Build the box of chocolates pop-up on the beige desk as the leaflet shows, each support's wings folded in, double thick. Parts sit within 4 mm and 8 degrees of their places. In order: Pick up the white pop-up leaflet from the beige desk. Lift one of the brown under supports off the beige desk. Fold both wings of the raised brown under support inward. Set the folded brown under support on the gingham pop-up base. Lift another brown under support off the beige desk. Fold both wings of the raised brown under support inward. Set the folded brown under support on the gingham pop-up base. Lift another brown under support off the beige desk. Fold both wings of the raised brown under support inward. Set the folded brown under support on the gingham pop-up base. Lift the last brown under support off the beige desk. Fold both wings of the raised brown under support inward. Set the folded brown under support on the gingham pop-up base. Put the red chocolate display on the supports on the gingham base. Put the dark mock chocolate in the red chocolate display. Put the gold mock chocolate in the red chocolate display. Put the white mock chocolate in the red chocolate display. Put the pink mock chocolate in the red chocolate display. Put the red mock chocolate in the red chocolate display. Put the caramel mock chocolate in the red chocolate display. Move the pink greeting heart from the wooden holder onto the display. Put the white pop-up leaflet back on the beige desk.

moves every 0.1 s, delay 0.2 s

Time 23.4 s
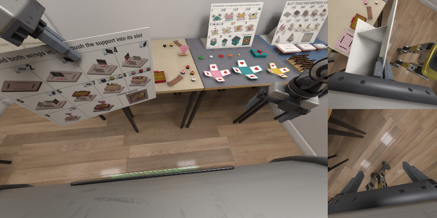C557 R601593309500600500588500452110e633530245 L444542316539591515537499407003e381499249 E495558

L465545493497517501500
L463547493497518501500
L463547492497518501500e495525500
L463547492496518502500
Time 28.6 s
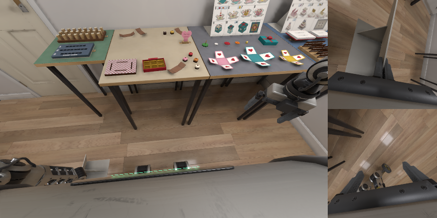C557 R601594309500600500588500452110e633528245 L379694224460579453414451490003e400577247 E495558

R500522500e500523499 L499521501e499521500
R500523500e500522500 L500522501e501522500
R500521500e500522500 L500521500e500521501
R500521500e500522500 L500521500e499521501
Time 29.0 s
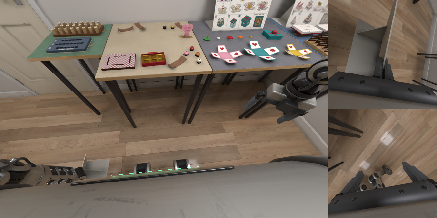C557 R601595309500600500588500453110e633528245 L378694224460579453414451490003e400577247 E495558

R500522500e500523499 L499521500e499521500
R500523500e500522500 L500522500e500522500
R501522500e500522500 L500522500e500522500
R500523500e500523500 L501523501e501523500
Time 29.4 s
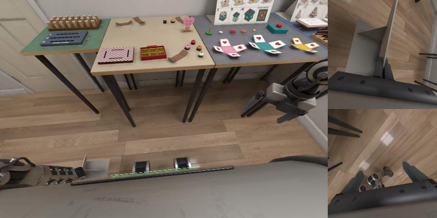C557 R601594309500600500588500452110e633529245 L378694224460579453414451490003e400578247 E495558

R500523500e500523500 L500522500e500522500
R500523500e500522500 L500522500e500522501
R500522500e500522500 L499521500e499521501
R500522500e500523500 L500521501e499521501
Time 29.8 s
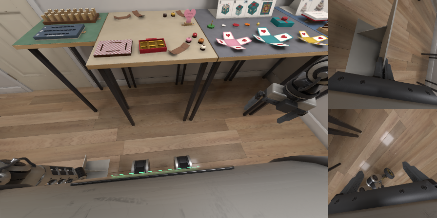C557 R601594309500600500588500452110e633528245 L379694224460579453414451490003e400577247 E495558

R500522500e500523499 L500521500e499521500
R500522500e500523499 L500522500e500522500
R500522500e500522500 L500522500e500521500
R500521500e500522499 L500520501e498520501
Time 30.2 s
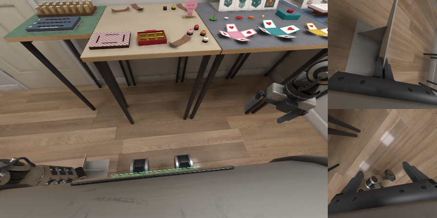C557 R601594309500600500588500453110e633529245 L378693224460579453414451490003e400578247 E495558

R500518500e500523499 L500517500e495516502
R500513500e500520499 L500512500e495512502
R500509500e500512499 L500508500e498509500
R500506500e500505500 L499505500e500505500
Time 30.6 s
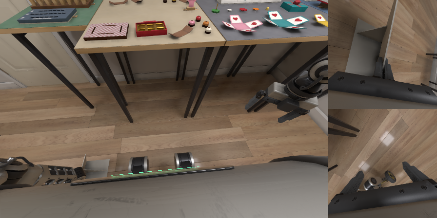C557 R601593309500600500588500452110e633528245 L379692224460579453414451490003e399576248 E495558

Le501502500
hold
hold
hold
